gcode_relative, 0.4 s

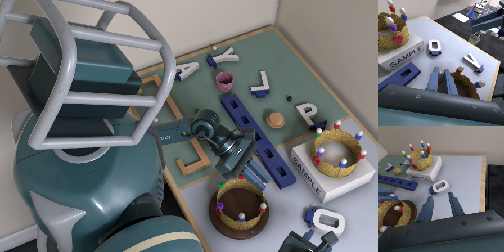R 438 -218 143, 71 38 -59, 46 -89 0, 36. L 416 -15 105, 44 -69 -58, -85 -53 -2, 13. Base. Camera -2 -488 1145, 25 55 -80, 90 -43 -1

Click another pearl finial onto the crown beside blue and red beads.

T2 G91 G1 X-0.5 Y0.4 Z-8.4 A0.0 B0.0 C0.0 S0.5
